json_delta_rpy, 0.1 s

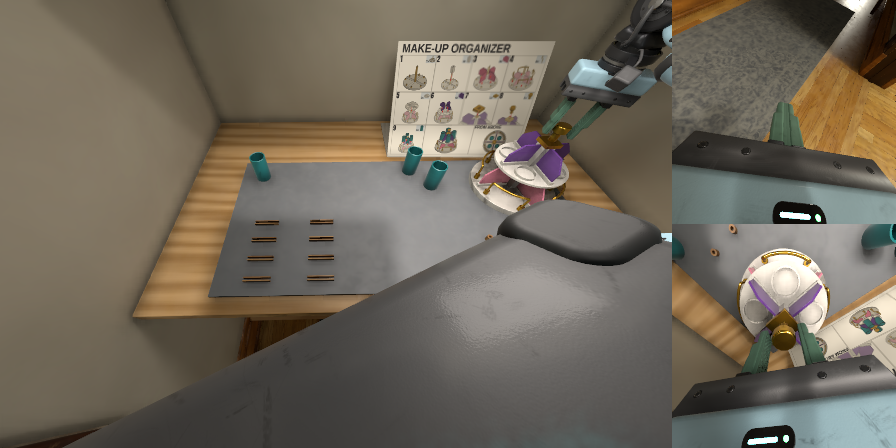R 381 -676 993, 1 0 -100, 75 66 1, 38. L -161 267 388, -82 0 -57, 0 100 0, 0. Base. Head -25 56. Camera 182 -30 1289, 51 -24 -83, -42 -91 0

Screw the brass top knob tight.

{"right": {"rotation": {"roll": 0.0, "pitch": -0.1, "yaw": 6.0}}}
